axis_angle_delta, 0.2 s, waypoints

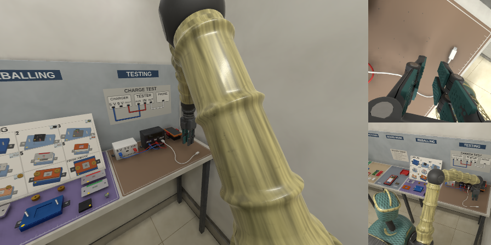R 697 -476 87, 1 0 -100, -96 -27 -1, 24. Base. Camera 127 -53 475, 77 -53 -36, -57 -82 0

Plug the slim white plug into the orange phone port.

position: -2.4 -1.8 -1.4; rotation: 0.01 0.05 -1.00 11.7
base: 0.0 0.0 0.0
